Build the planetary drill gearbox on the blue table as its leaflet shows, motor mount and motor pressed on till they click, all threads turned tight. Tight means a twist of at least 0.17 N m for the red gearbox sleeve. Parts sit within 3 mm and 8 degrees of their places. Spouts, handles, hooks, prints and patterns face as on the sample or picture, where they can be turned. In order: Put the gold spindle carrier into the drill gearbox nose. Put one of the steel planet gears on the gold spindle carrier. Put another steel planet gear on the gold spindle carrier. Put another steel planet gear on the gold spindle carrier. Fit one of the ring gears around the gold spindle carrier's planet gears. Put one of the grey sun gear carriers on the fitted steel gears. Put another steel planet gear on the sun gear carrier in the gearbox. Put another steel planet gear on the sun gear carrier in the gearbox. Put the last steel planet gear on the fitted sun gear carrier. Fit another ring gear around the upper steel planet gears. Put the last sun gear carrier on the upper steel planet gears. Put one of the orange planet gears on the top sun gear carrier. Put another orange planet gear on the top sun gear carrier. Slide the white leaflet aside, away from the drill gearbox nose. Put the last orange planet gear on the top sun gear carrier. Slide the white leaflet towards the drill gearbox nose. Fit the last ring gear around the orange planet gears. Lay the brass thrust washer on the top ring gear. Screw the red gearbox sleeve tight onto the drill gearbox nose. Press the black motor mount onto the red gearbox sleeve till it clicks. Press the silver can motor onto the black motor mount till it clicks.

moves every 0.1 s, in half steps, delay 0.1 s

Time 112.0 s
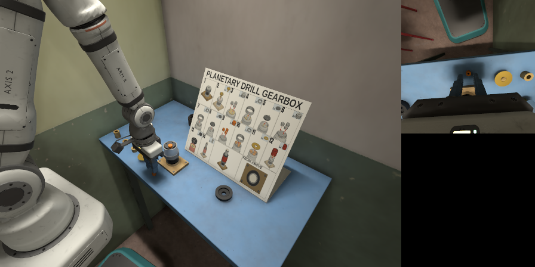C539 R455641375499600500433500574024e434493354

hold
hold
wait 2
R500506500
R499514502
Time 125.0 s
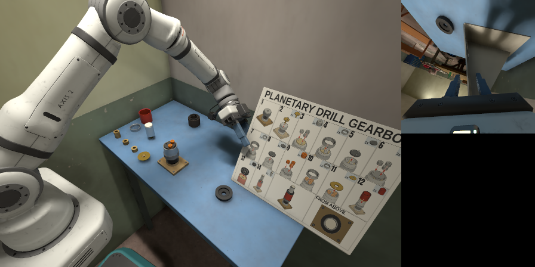C539 R537613372539555426564541565036e460519370

R471498529
R465500535502496501500
R465504542510478506500
R471508545518460513500
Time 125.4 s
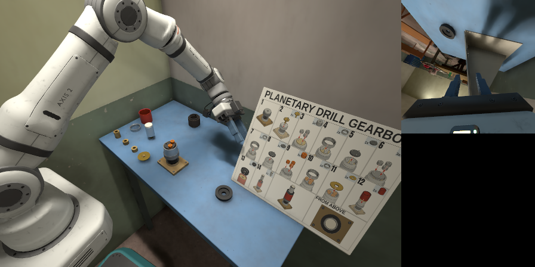C539 R532613378540556427563541565036e457519373

R488516547520452517500
R508528549519450519488
R522536548519450519500
R527534544521452520500
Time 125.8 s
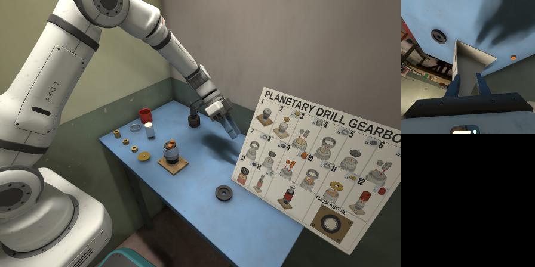C539 R529617388553569450534536587035e451511370

R531534542520452521500
R533536538519454523500
R533536538516454524500
R532534536516454524500
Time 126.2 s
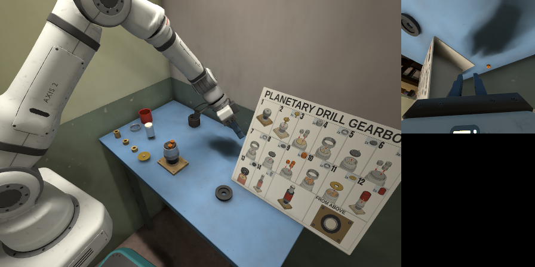C539 R536624397553582480497526597024e454510366

R530532532513458524500
R529528529512460523500
R528528526510462522500
R528528526509462524500
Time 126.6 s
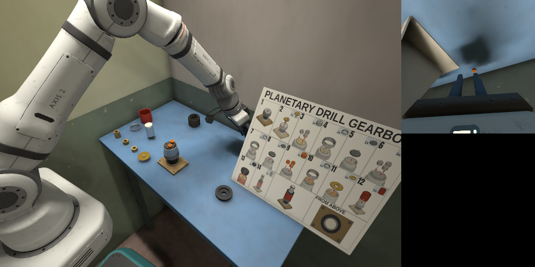C539 R542632404540591503464512593024e462515363

R526528523508468521500
R524528519506480513500
R519524511503490507500
R515520507
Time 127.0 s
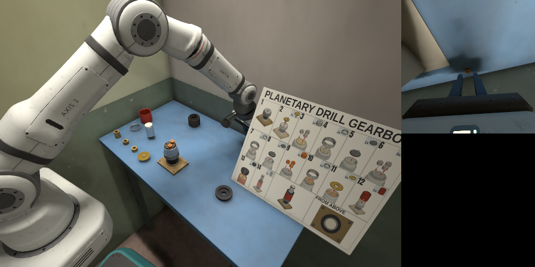C539 R548637409525595516444501583024e470524362

R511512502
hold
R500500500
hold
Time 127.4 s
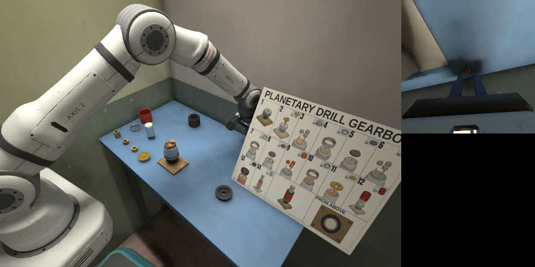C539 R550640409524596517443499582024e473527362

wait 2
R500506500
R500516500
R498526499
R498528499
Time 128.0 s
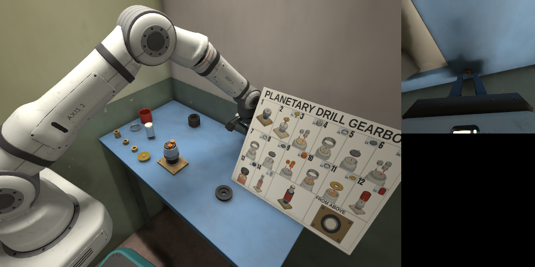C539 R550642409524596517443500582024e473528363

R498524499
R500514500
R500508500
hold
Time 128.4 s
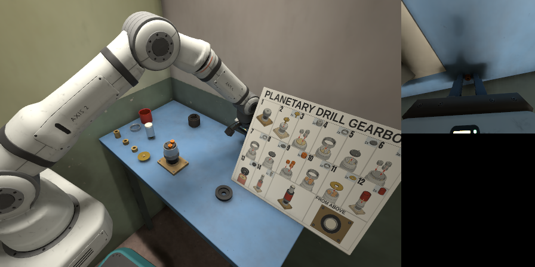C539 R550647409524596517443500582024e474531363

hold
R500502500500500500485
hold
hold
hold
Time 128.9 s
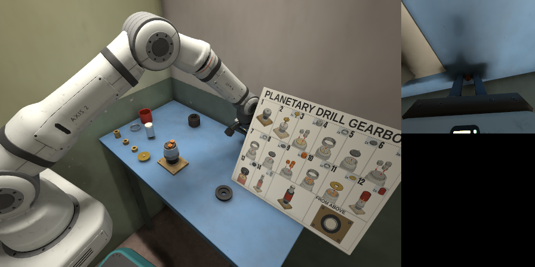C539 R550647409524596517443500582021e474531364

hold
hold
R498500499500500500496
R498490499
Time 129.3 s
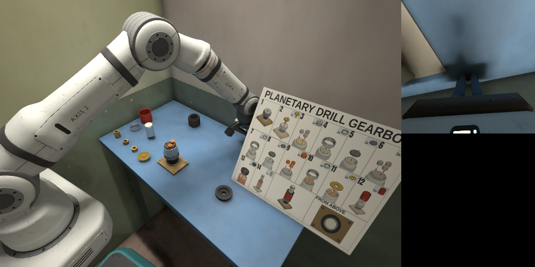C539 R550647409524596517443500582013e474531364

R497476498
R483464494500506500500
R461458488500512500500
R433458483500520500500
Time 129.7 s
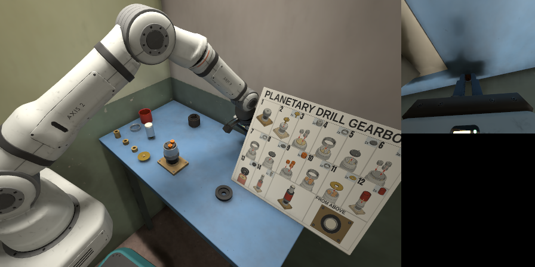C539 R548642408525596516445500584013e472527363

R414462476500524500500
R405464476500526500500
R403464475499526502500
R402462474499526502500
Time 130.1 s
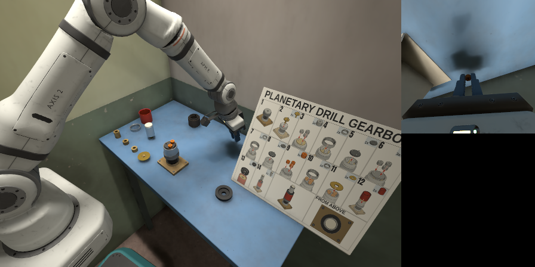C539 R530634404528595512461500592013e461513361

R400464473499526502500
R402464474502526501500
R402464474502526501500
R403464472499526502500
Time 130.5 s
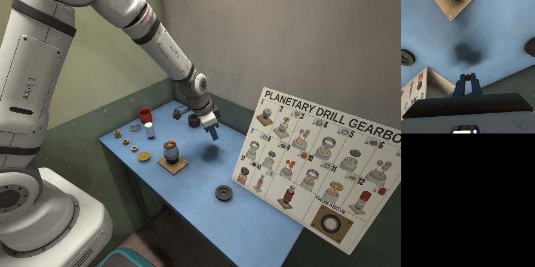C539 R509626399529595507479499598013e446500357

R402464474499526502500
R402464474499526502500
R402464474499526502500
R406466474499526502500
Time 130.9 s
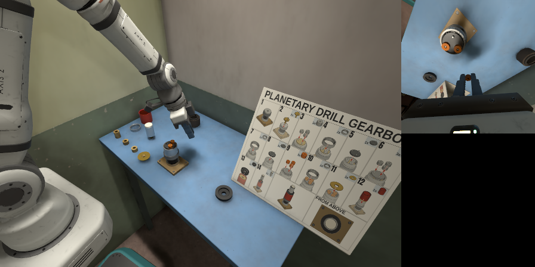C539 R488618393530595501497500600013e431491351

R416470477499526502500
R430476481499526502500
R445484486500526500500
R466496491502522501500
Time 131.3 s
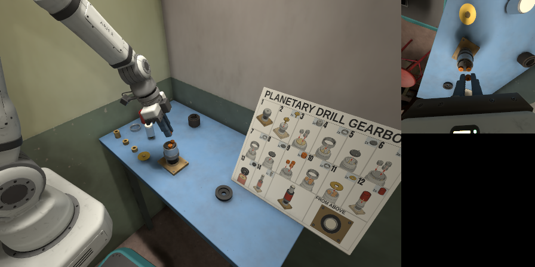C539 R471612389529595495516500599013e418485344

R483508494501514503500
R497514498499508502500
R500514500
R499510502
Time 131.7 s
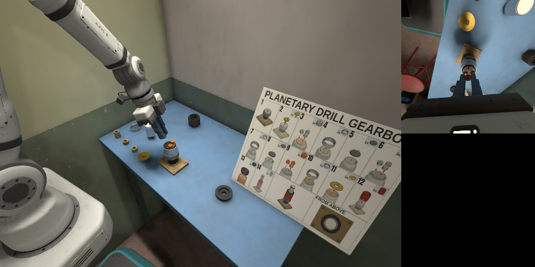C539 R467614388528596492526500597013e417485344

R500508500
hold
hold
hold
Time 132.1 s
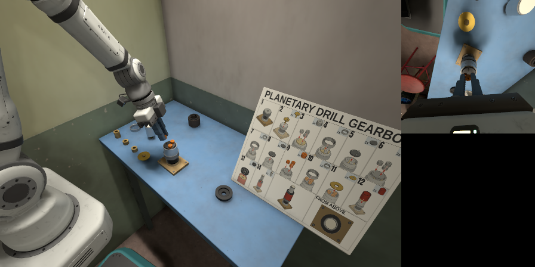C539 R467615388528596492526500597013e418485345

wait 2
R500508500
R501514503
R501518503
R502516501
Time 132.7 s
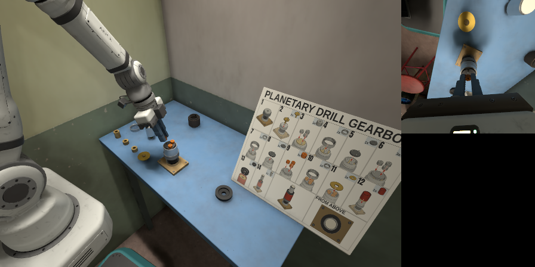C539 R468617388528596492526500597013e419486347

R501514498
R498512499
R498510499
R500510500
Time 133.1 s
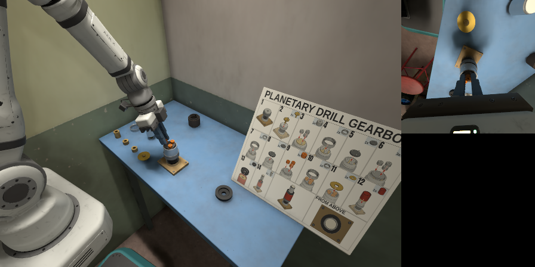C539 R468620388528596492526500597013e420487349

R500508500
R500506500
hold
hold
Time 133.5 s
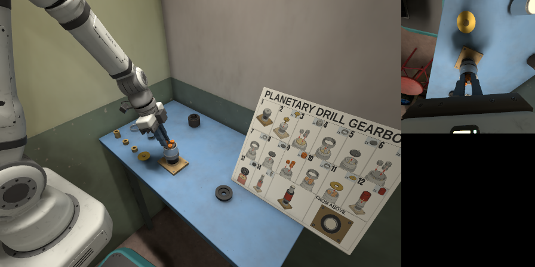C539 R468622388528596492526500597013e421488350

R500500500
hold
R500500500500500500511
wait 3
R500498500
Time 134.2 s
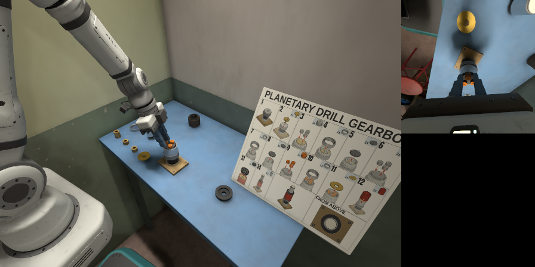C539 R468622388528596492526500597024e421488350

R500488500
R501476498
R511470497497502498500
R526470495490504494512
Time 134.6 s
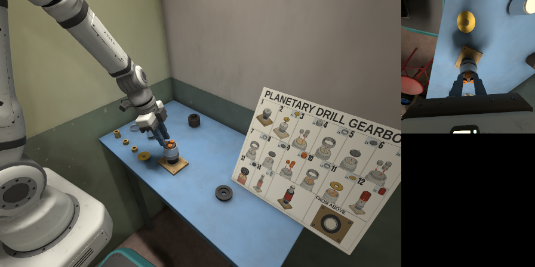C539 R468619388528596492526500597024e420487349

R554480492482506491500
R579492489475508487500
R598496489472510485500
R607494489472512485500
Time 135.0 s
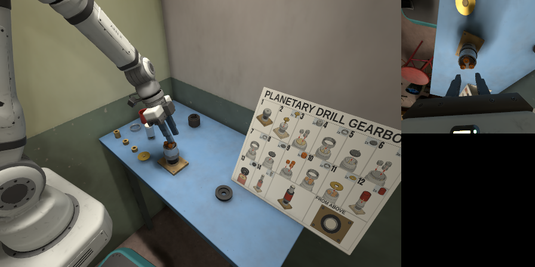C539 R478615386533592480530510595036e423488351

R610488491472512485500
R609484493473512484500
R607480497473514484500
R606478498473514484500
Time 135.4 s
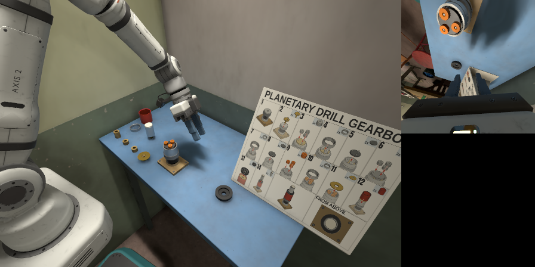C539 R501613384539582458540526588036e435497360

R605476500473514484500
R598474500474516482500
R582480495475518483500
R566488488477516484500
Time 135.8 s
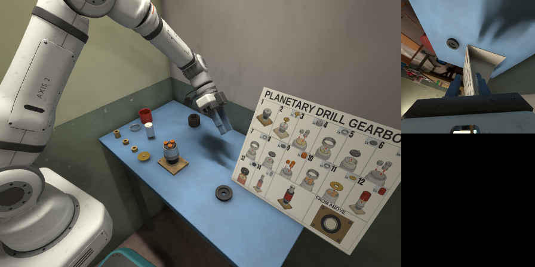C539 R522608383541568439553537577036e448508369

R548504478484512488500
R535516469491506492500
R527524463
R522526464
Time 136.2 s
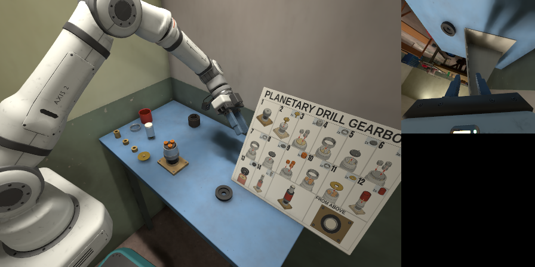C539 R533608379540556427563541566036e456517372

R515522472
R509514482500500500500
R503506490
hold
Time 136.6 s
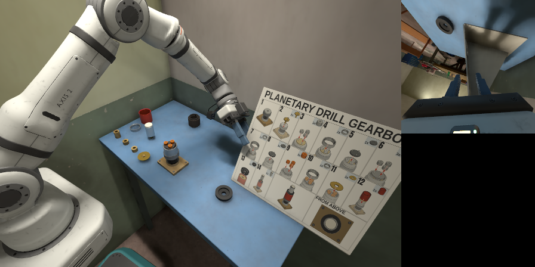C539 R537613373540555427563541566036e459519371

hold
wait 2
R500498500500500500464
hold
R500500500
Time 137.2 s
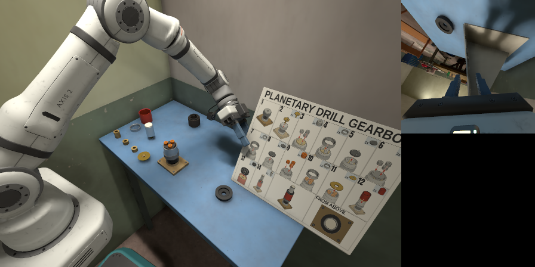C539 R537613372540555427563541566035e459519370

hold
hold
hold
hold
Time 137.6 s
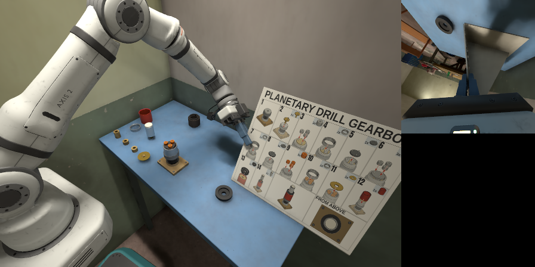C539 R537613372540555427563541566003e459519370

hold
R495498504
R488498512
R481498519
